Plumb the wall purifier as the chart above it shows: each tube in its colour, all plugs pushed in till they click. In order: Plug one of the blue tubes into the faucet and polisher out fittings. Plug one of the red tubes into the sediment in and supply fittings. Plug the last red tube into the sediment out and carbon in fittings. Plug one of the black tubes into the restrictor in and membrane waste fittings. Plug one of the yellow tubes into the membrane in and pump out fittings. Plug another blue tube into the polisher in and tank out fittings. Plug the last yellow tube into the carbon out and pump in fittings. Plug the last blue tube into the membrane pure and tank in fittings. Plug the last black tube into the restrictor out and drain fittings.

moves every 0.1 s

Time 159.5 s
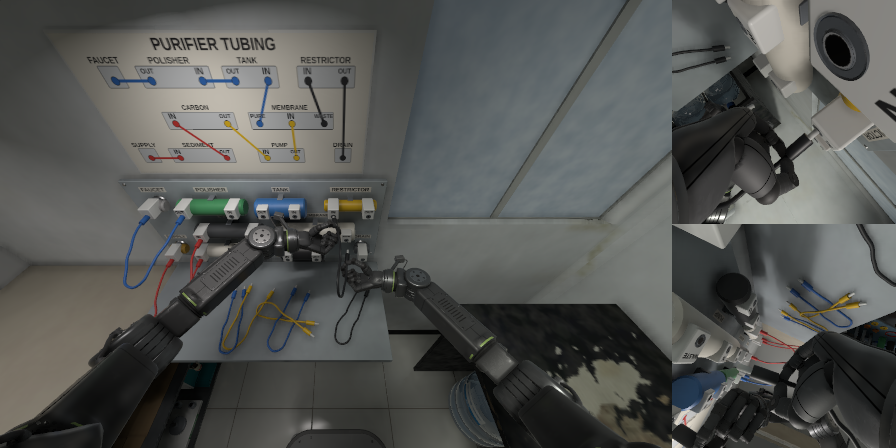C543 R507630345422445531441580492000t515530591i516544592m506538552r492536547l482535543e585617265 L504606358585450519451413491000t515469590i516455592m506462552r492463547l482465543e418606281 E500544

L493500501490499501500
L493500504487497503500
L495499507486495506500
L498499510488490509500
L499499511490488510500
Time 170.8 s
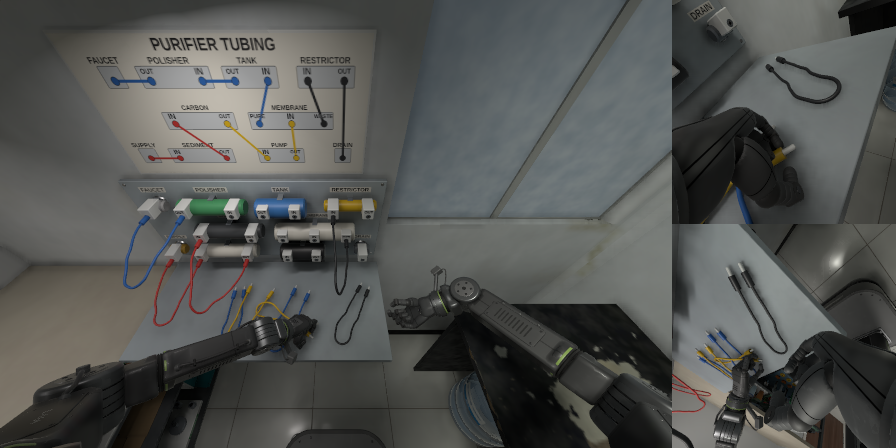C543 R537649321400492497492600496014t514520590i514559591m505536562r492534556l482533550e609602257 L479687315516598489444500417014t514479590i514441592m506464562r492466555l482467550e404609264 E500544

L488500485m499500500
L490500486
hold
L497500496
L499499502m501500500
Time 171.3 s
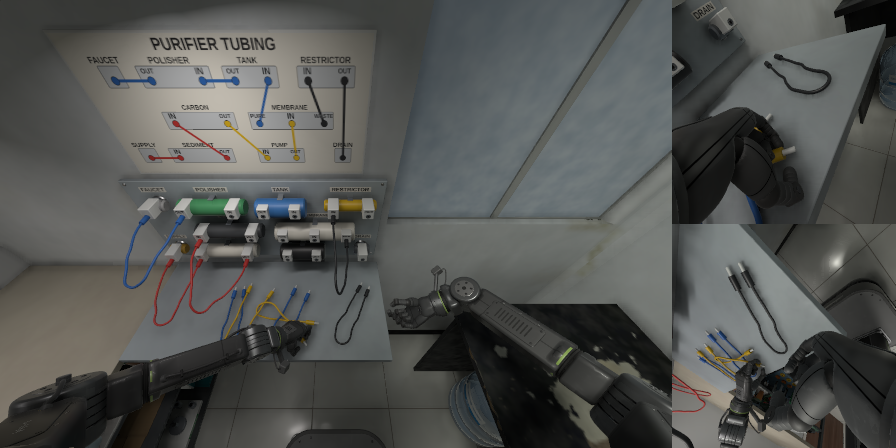C543 R537649321400492497492600496014t514520590i514559591m505536562r492534556l482533550e609602257 L476687311516598489444500417014t514479590i514441592m505464562r492466555l482467550e401608260 E500544

L498499507
L494499511
L488499514
L486500514
L486501514
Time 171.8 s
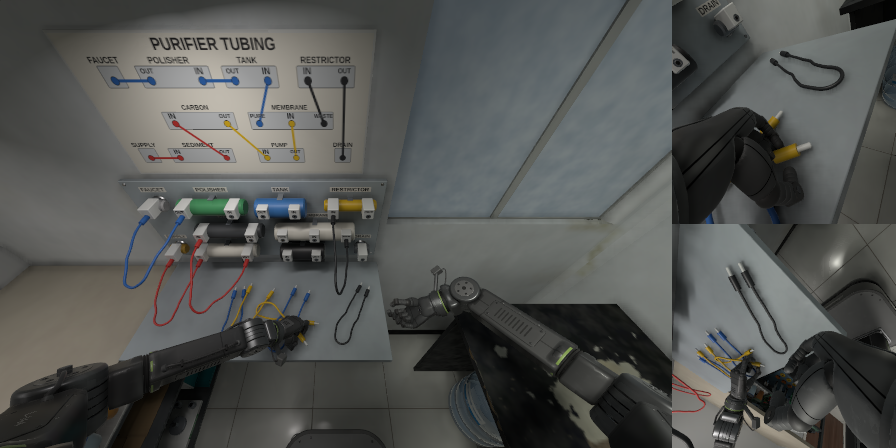C543 R537649321400492497492600496014t514520590i514559591m505536562r492534556l482533550e609602257 L473687315516598489444500417014t514479590i514441592m506464562r492466555l482467550e400606263 E500544

L490501509
hold
L498499501
hold
hold
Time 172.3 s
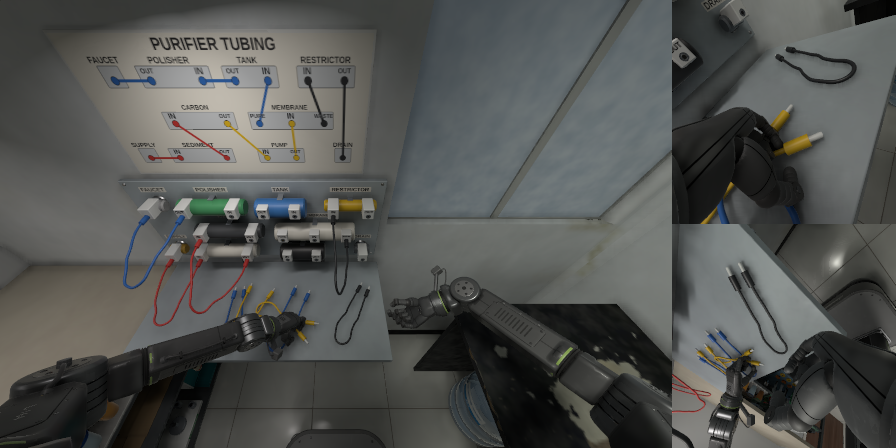C543 R537649321400492497492600496014t514520590i514559591m505536562r492534556l482533550e609602257 L470687318516598489444500417014t514479590i514441592m506464562r492466555l482467550e400604265 E500544

L499498499t501495500i501505500
L499497500
Li500505500
Lt500498500i500505500
Li501505500
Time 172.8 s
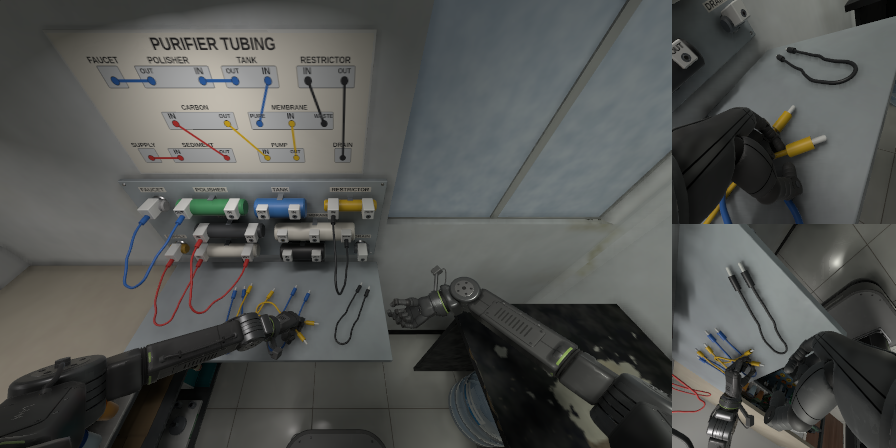C543 R537649321400492497492600496014t514520590i514559591m505536562r492534556l482533550e609602257 L470687318516598489444500417007t515475590i515447592m506464562r492466555l482467550e399604265 E500544

Lt500499500i501505500
Lt500498500i501505500
Lt500497500i500505500
Lt500496500i500505500
R498500498499500500500 L500497499t500496500i501505499
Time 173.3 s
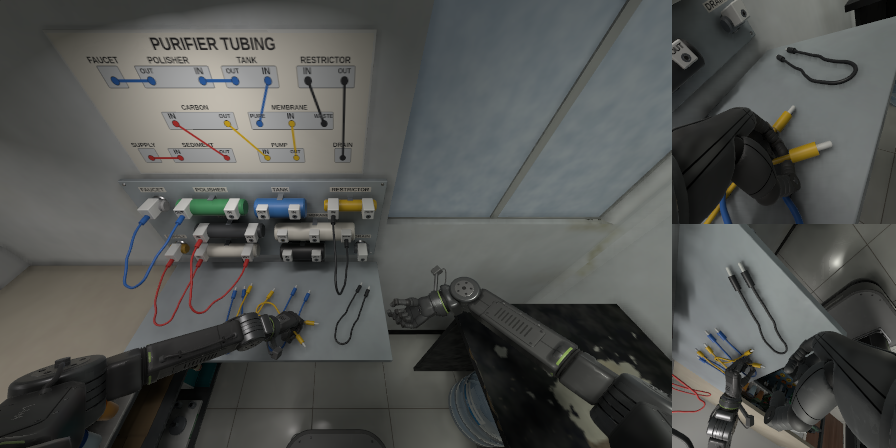C543 R537649321400492497492600496014t514520590i514559591m505536562r492534556l482533550e609602257 L470687318516598489444500417000t515472591i516454592m506464562r492466555l482467550e399604265 E500544

R491502495494505502500 L500486498499499500500t500496500i501505499
R483506491487510505500 L501471499497497499500t500495499i501506498
R475508487481516508500 L500456499490490496500t500494497i501507496
R471510484476519509500 L499445501484483492500t502481488i504517486m500500498r500500498l500500498
R468509482474521510500 L498439501478477490500t504472478i506524475m500500497l501500498
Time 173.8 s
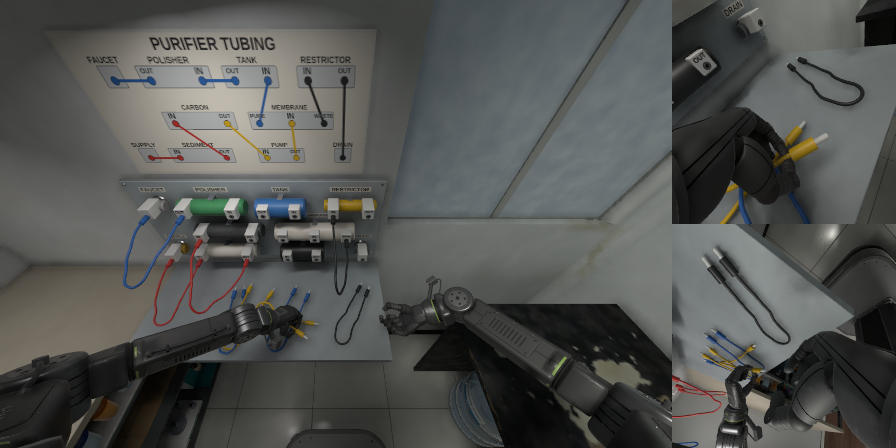C543 R532651319401487510485597482014t514520590i514559591m505536562r492534556l482533550e608605254 L470677318519597484449496414000t515471592i516455593m506464562r492466555l482467550e395599265 E500544

R467508481473522510500 L498438501476474489500t505470474i507526471r500500497e483474505
R467506481473522510500 L498439501475474489500t505471476i507526473m500500497l501500498
R468505481472522510500 L498441501475473489500i507526474r500500498
R468503481472521510500 L498443502475473489500t505473478i507527475m500500497r500500498l500500498
R469502481472521510500 L498445502475473489500r500500498l500500498
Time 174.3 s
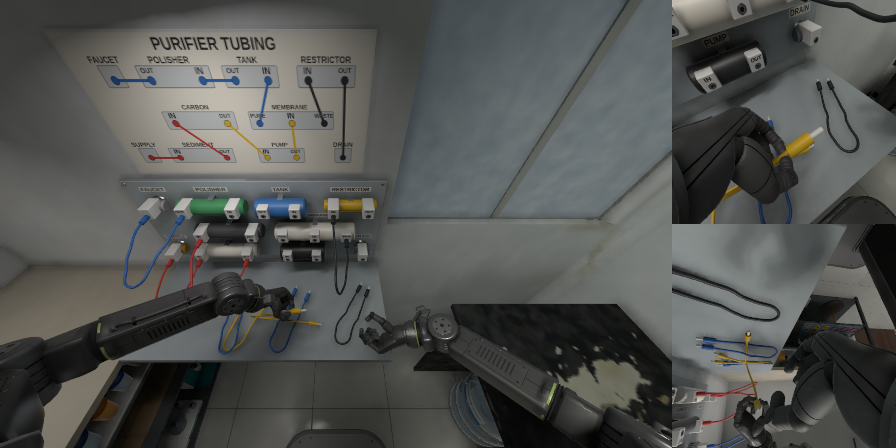C543 R519654313412484546462581455014t514520590i514559591m505536562r492534556l482533550e605610247 L470652318542584465481471406000t515468589i516454591m506463558r492466552l483467547e389590266 E500544

R469500480472521510500e496505493 L498446503476473489500m500500497r500500498
R470499480472521510500 L498448504476472489500r500500498l500499498
R470497480471521509500 L499449506476472489500m500500498r500500498
R469495480471520509500 L499451507476472489500m500499498r500499498l500499498
R469493481471520509500 L500452509477472490500
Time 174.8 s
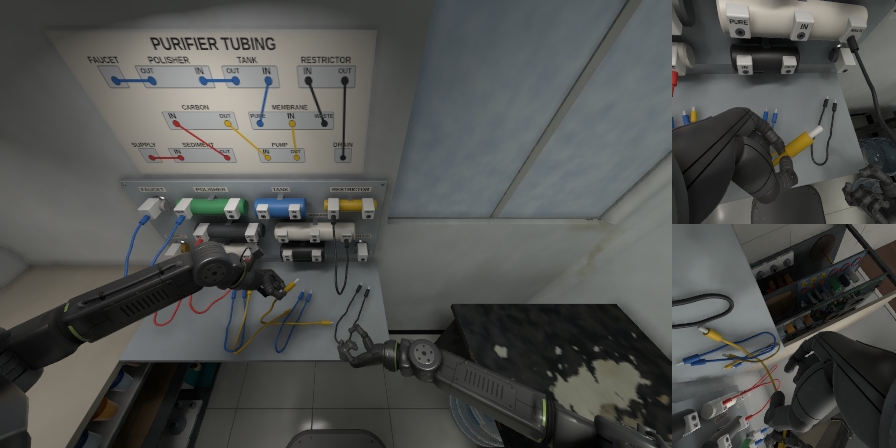C543 R505654306434500575435550443014t514520590i514559591m505536562r492534556l482533550e604611247 L471628321571560463512438422000t515467589i516454591m506463554r492466548l482466544e386583267 E500544

R470492481471520509500e498488541 L500454510477471490500l500499499
R472491480470519509500e493491540 L501455513477471491500r499499499
R473493480469519507500e488497531 L501456515477471490500
R472493478469517506500e483504524 L502456518477471491500
R471492478468517506500e479508518 L503457521478470491500r500499500
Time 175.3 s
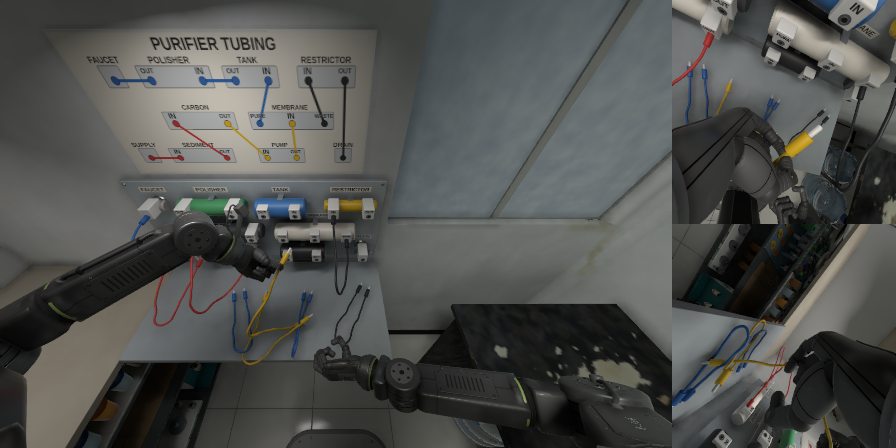C543 R494652299455528585415517450014t514520590i514559591m505536562r492534556l482533550e601609260 L471609327590539481528415455000t515467589i516454591m506462553r491465547l482465543e386579270 E500544

R469493478468515507500e476511515 L505458524478470491500e508489520
R469494479468514506500 L506460527478471491500e508483522
R470497481471511506500 L506465527481474492500e509482522
R474498484476509505500 L506470525484478494500e509484520
R482500489484505503500 L504480516490486496500e506488513
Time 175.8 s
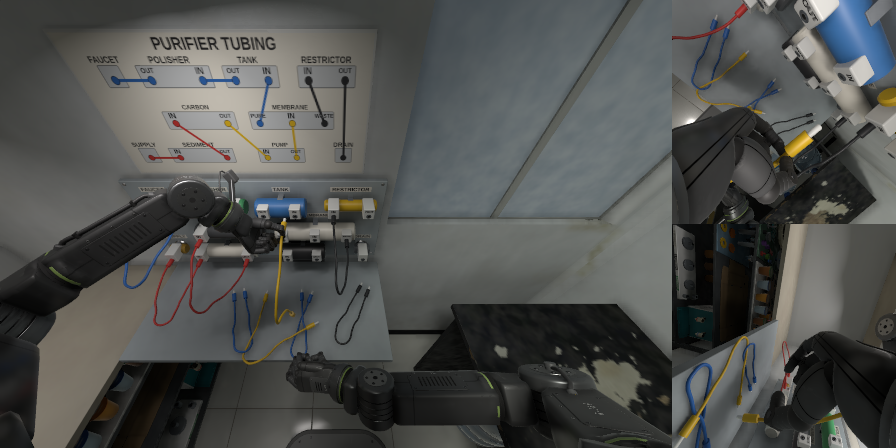C543 R482651291467559573407491465014t514520590i514559591m505536562r492534556l482533550e591614265 L473593339596527508528404493000t515467589i516454591m506462553r491464547l482465543e389573278 E500544

hold
L501496501498497499500
R500499498
hold
hold
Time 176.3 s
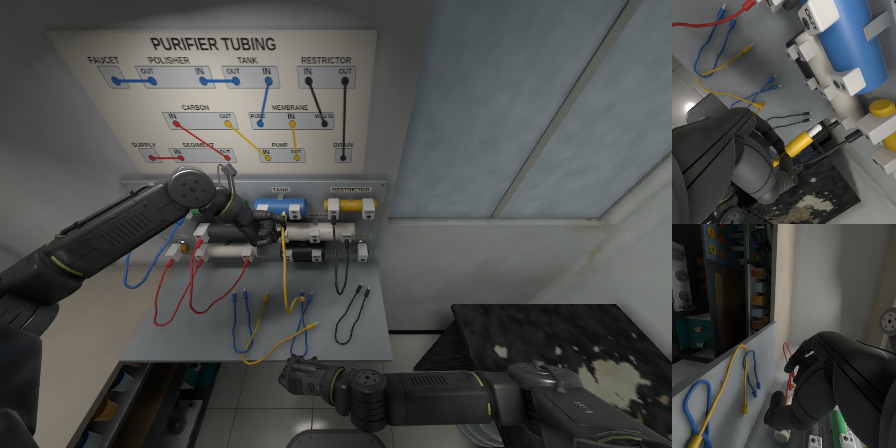C543 R479651289468564570406488468014t514520590i514559591m505536562r492534556l482533550e589615266 L474590341596526513526403500000t515467589i516454591m506462553r491464547l482465543e390572279 E500544

hold
hold
L501499499
hold
hold
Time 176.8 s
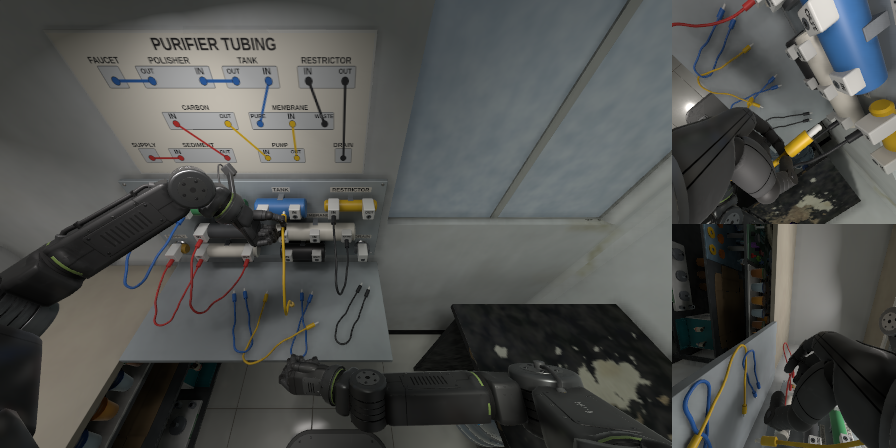C543 R479651289468564570406488468014t514520590i514559591m505536562r492534556l482533550e589615266 L474591341596525514526403500000t515467589i516454591m506462553r491464547l482465543e390572279 E500544

hold
hold
hold
hold
hold
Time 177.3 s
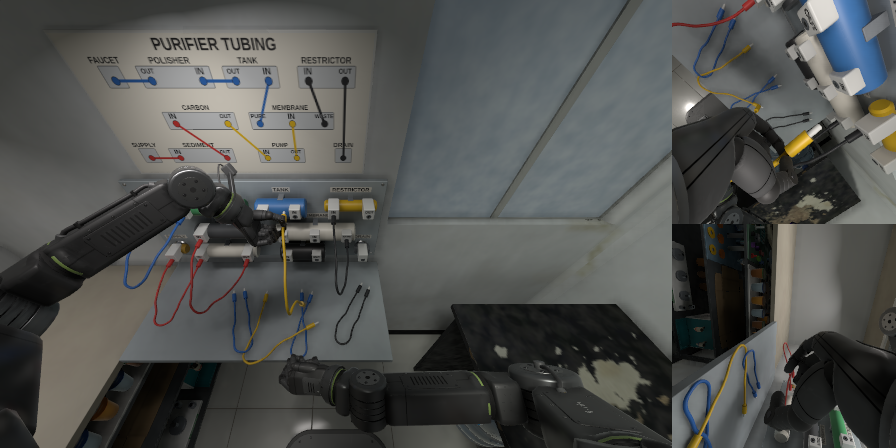C543 R479651289468564570406488468014t514520590i514559591m505536562r492534556l482533550e589615266 L474590341596525513526403500000t515467589i516454591m506462553r491464547l482465543e390572279 E500544

hold
hold
hold
hold
hold
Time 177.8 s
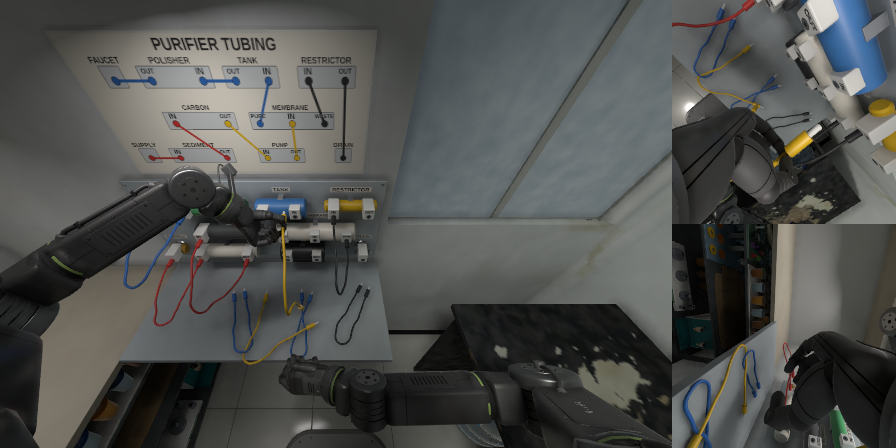C543 R479651289468564570406488468014t514520590i514559591m505536562r492534556l482533550e589615266 L474590341596525513526403500000t515467589i516454591m506462553r491464547l482465543e390572279 E500544

hold
hold
hold
hold
hold
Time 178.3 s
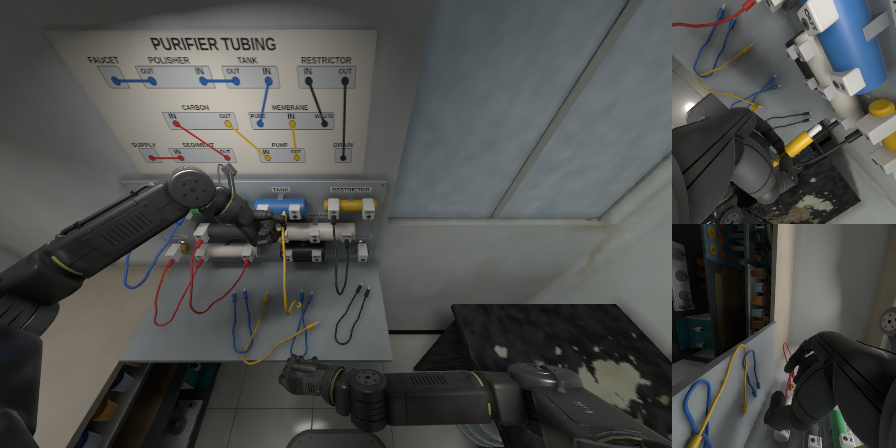C543 R479651289468564570406488468014t514520590i514559591m505536562r492534556l482533550e589615266 L474590341596525513526403500000t515467589i516454591m506462553r491464547l482465543e390572279 E500544

hold
hold
hold
hold
hold
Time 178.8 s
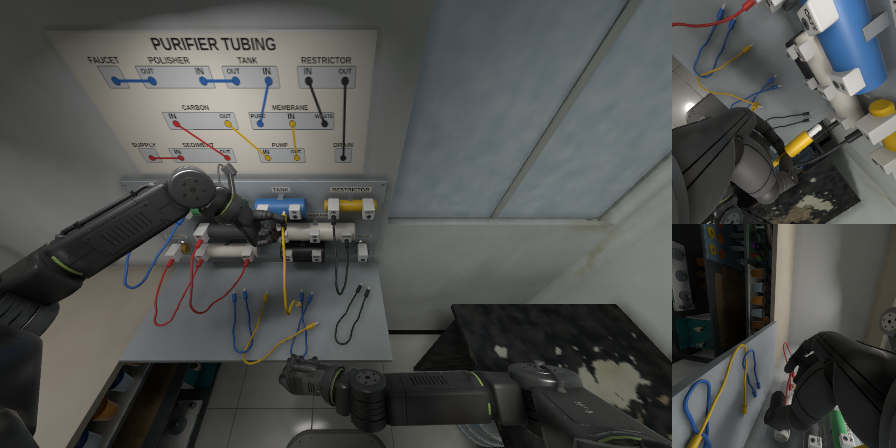C543 R479651289468564570406488468014t514520590i514559591m505536562r492534556l482533550e589615266 L474590341596525513526403500000t515467589i516454591m506462553r491464547l482465543e390572279 E500544

hold
hold
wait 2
R500499514509497500500
R499499529518493500500e499494512
R497499544527490500500e498492516
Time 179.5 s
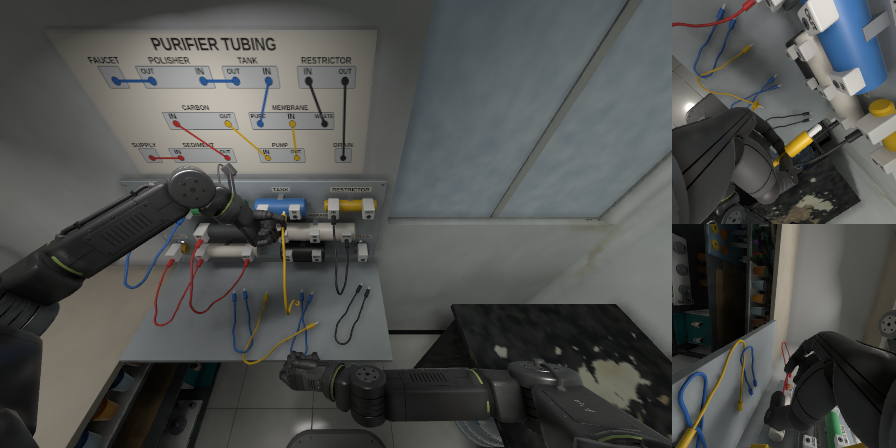C543 R479651293466558574407491464014t514520590i514559591m505536562r492534556l482533550e589614267 L474590341596525513526403500000t515467589i516454591m506462553r491464547l482465543e390572280 E500544

R497499551531487500500e496493516
R496498556534486499500
R497498556534486499500
R497498550531488499500
R498500542525490499500
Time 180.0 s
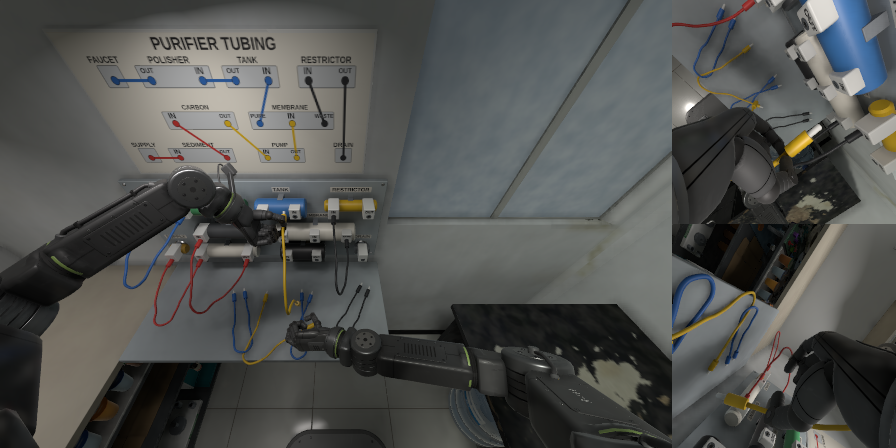C543 R477649315451522584415511448014t514520590i514559591m505536562r492534556l482533550e586613271 L474590341596526513526403500000t515467589i516454591m506462553r491464547l482465543e390571279 E500544

R497505532516494499500
R495510524
R493510518503499500500
R493507514
R493503511
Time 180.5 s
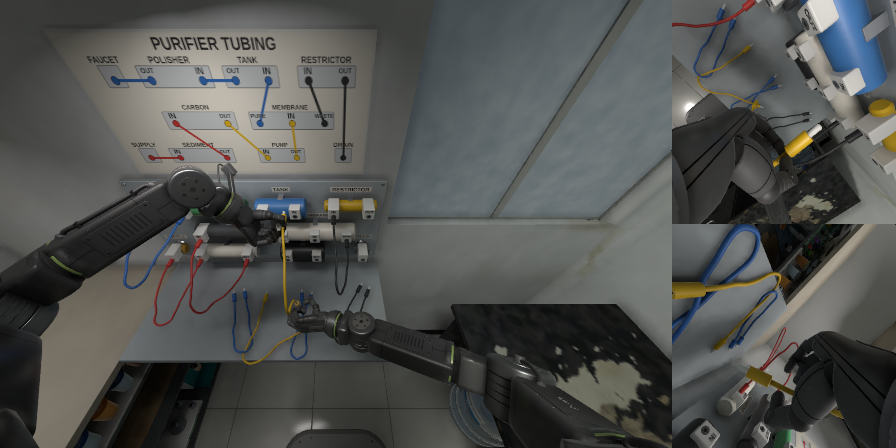C543 R474652326446510584419519445014t514520590i514559591m505536562r492534556l482533550e579617269 L474590341596526513526403500000t515467589i516454591m506462553r491464547l482465543e390571279 E500544

R494500510
R496499507
R498499503
hold
hold
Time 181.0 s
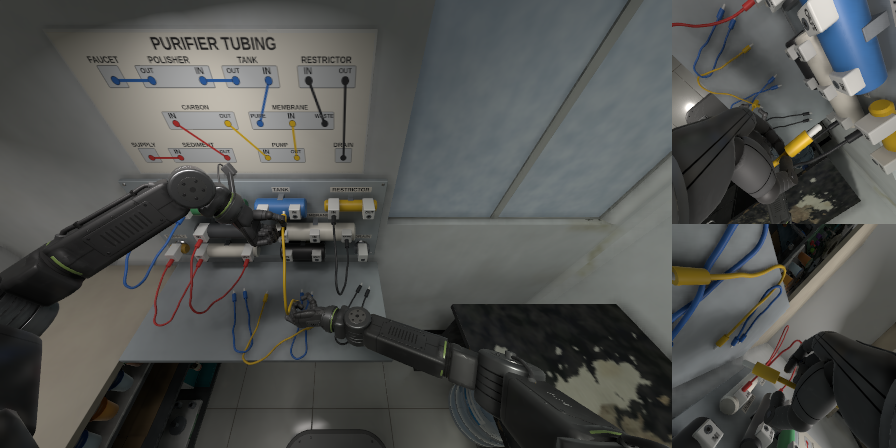C543 R472652329446510584419519445014t514520590i514559591m505536562r492534556l482533550e576617271 L474590341596525513526403500000t515467589i516454591m506462553r491464547l482465543e390571279 E500544

hold
R501500499t500504500i500495500
R501501500
Ri501495500
Rt501502500i501495500
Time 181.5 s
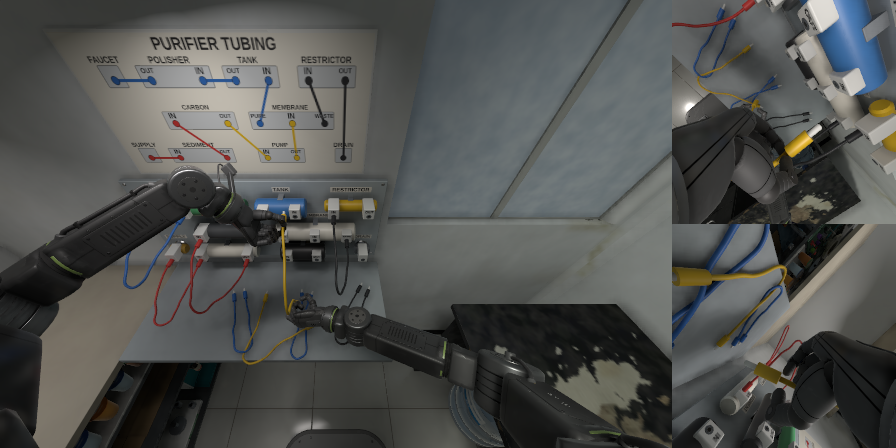C543 R472652329446510584419519445009t514524591i515555591m505536562r492534556l482533550e576618271 L474590341596525513526403500000t515467589i516454591m506462553r491464547l482465543e390571279 E500544

Rt501502500i501495500
Rt500502500i500495500
Rt500503500i500495500
Rt500503500i500495500
Rt500503500i501495500
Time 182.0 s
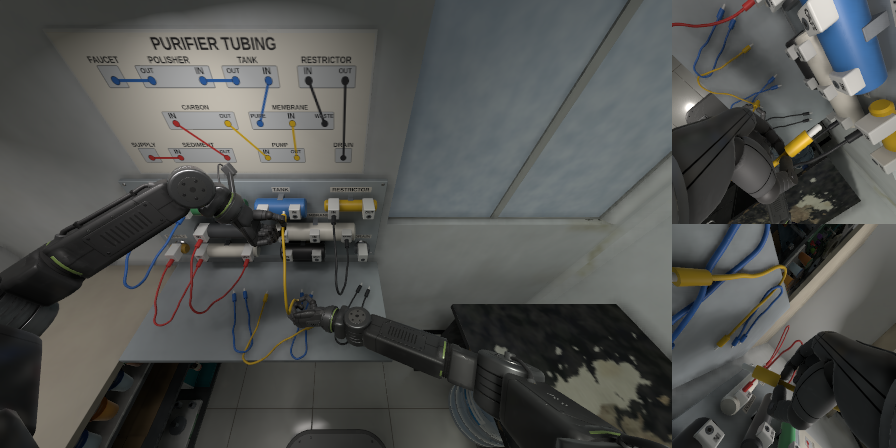C543 R472653329446511584419519445002t515527591i515547592m505536562r492534556l482533550e576618271 L474590341596525513526403500000t515467589i516454591m506462553r491464547l482465543e390571279 E500544

R501499499502500499500t500500499i500499499 L501502499501500499500
R505500499508497496500t501510495i502490494m500500499r500500498l500500499 L503515497502498495500
R510501500515493493500t502516491i503486490m500500497l500500498 L505532495503495489500
R515502501523489490500r500500497 L509548494502493481500
R518504503528487487500m500500497l501500498 L514558495500492475500
